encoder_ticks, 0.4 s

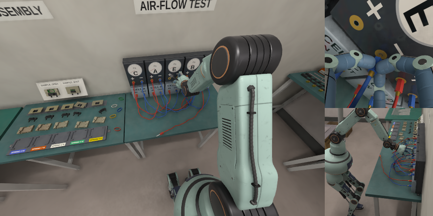R joints 4 32 110 -7 -36 68, 670 -33 166, 91 0 -42, 18 -90 40, 6, tips 0 -14 133, 4 2 127, -13 8 133. Torso joints 255. Base. Head -10 54. Camera 45 197 693, 58 -10 -81, -17 -98 0
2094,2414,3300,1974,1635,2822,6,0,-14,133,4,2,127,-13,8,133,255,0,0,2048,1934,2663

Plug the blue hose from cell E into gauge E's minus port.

2093,2418,3289,1976,1639,2821,0,0,1,122,-4,-1,123,6,-5,115,255,0,0,2048,1933,2661
